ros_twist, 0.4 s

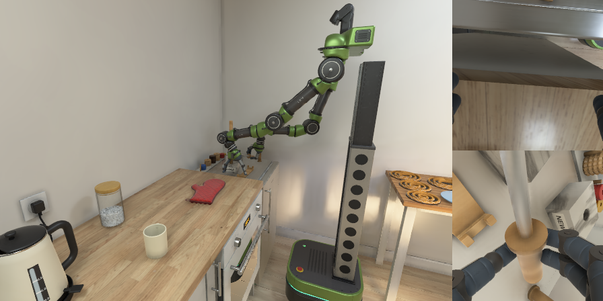R 599 -106 956, 60 -28 -75, 65 -37 66, 19, tips 0 -18 144, 12 18 146, -12 19 146. L 600 221 945, 0 0 -100, -100 0 0, 126, tips 0 75 145, 12 -74 147, -12 -74 147. Base. Camera 58 1584 1513, 39 -88 -28, -92 -40 -1

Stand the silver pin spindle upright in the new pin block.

right_twist: {linear: {x: 0.024, y: -0.060, z: 0.041}, angular: {x: 0.51, y: -0.39, z: -0.25}}
right_gripper: {position: 0.004}
right_thumb: {thumb_x: 0.000, thumb_y: 0.000, thumb_z: 0.000}
right_index: {index_x: 0.000, index_y: 0.000, index_z: 0.000}
right_middle: {middle_x: 0.000, middle_y: 0.000, middle_z: 0.000}
left_twist: {linear: {x: 0.000, y: -0.001, z: 0.000}, angular: {x: 0.00, y: 0.00, z: 0.00}}
left_gripper: {position: 0.126}
left_thumb: {thumb_x: 0.000, thumb_y: 0.000, thumb_z: 0.000}
left_index: {index_x: 0.000, index_y: 0.000, index_z: 0.000}
left_middle: {middle_x: 0.000, middle_y: 0.000, middle_z: 0.000}
cmd_vel: {linear: {x: 0.000, y: 0.000}, angular: {z: 0.000}}
